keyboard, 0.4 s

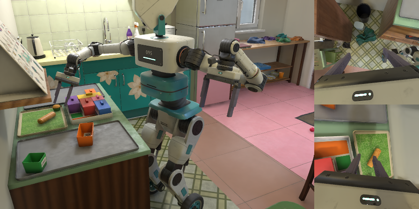R -563 570 1408, -30 87 -39, -93 -36 -8, 48. L 234 454 1020, -19 97 -18, -68 0 73, 128. Base. Camera 675, -1 39 92, 100 2 0

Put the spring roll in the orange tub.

R> a57 f7 w17 k9 e18 l16
